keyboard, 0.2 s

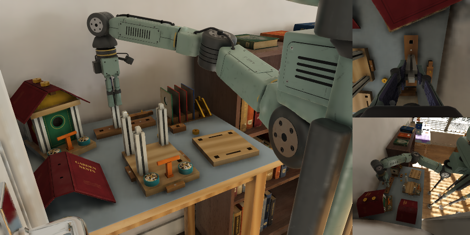R -228 309 850, 0 100 0, -44 0 90, 23. Base. Camera 432, -2 41 91, 100 4 0

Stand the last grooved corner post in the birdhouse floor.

> r13 s1 x23
